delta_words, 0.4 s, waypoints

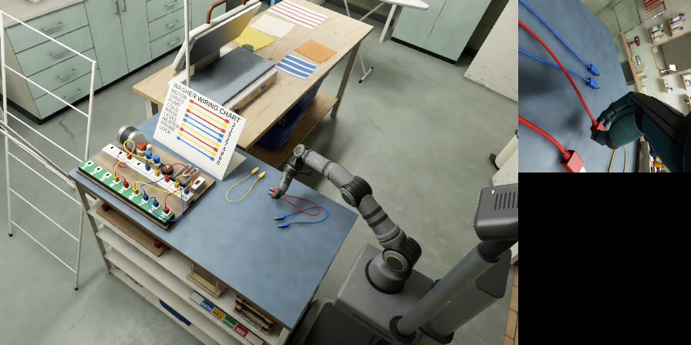R 219 1215 998, -33 94 10, -36 -3 -93, 12, tips 13 26 104, 17 50 106, 3 50 105. Base. Camera 2156, 9 73 68, 99 -12 0

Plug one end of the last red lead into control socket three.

R right 68 up 95 near 38 tipnear 14 cw 7 tipleft 7 close 12t501516494i500489495m500495498 B500500500
